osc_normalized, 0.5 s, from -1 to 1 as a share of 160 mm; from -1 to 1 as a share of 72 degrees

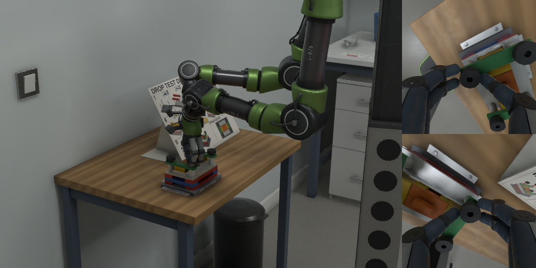R 506 -93 113, 2 -4 -100, 38 -92 4, 26, tips 0 -22 145, 12 21 146, -12 20 146. L 464 44 115, -4 3 -100, 65 -76 -5, 27, tips 0 23 145, 12 -21 147, -12 -21 147. Base. Camera -44 1783 848, 25 -91 -34, -96 -26 0

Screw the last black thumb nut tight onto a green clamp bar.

[0.007, 0.000, 0.001, -0.003, -0.004, -0.421, 0.93, 0.000, 0.117, -0.049, 0.000, -0.089, -0.031, 0.000, -0.085, -0.031, -0.002, 0.000, -0.003, -0.001, 0.005, -0.422, 0.92, 0.000, -0.065, -0.030, 0.000, 0.053, -0.022, 0.000, 0.046, -0.023, 0.000, 0.000, 0.000]
